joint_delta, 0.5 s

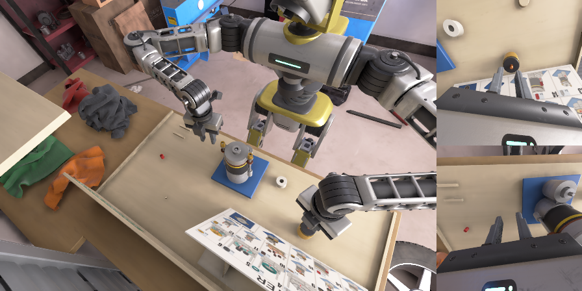R joints 94 50 -95 130 92 -87 66, 328 -158 974, 0 1 -100, -22 97 1, 29. L joints 86 58 -88 114 -92 89 -147, 403 234 957, 0 0 -100, 40 92 0, 25. Torso joints 427. Base. Camera 628 167 1586, -40 -38 -83, -55 83 -11

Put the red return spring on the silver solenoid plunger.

R456623483379454524268500
